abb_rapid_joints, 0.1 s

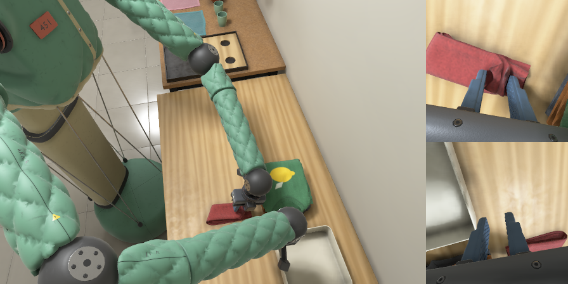R joints 76 39 -112 76 89 -67 -75, 820 -328 119, -16 -7 -99, -90 -40 17, 24. L joints 47 3 -76 64 61 -82 168, 706 -186 34, -24 -9 -97, 90 35 -25, 30. Torso joints 931. Base. Camera 761 -579 1073, -18 53 -83, 97 23 -6
T_ROB_R: MoveAbsJ [76.3,39.0,-112.0,76.2,88.6,-66.9,-74.6], vmax, fine, tool0;
T_ROB_R: g_MoveTo 23.5;
T_ROB_L: MoveAbsJ [46.8,3.5,-76.0,64.1,60.9,-82.4,168.3], vmax, fine, tool0;
T_ROB_L: g_MoveTo 29.9;
Set_torso [930.6];
Set_base [0.0,0.0,0.0];

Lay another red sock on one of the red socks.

T_ROB_L: MoveAbsJ [47.1,3.7,-76.4,64.6,59.3,-81.8,168.9], vmax, fine, tool0;
Set_base [-0.1,0.0,0.0];
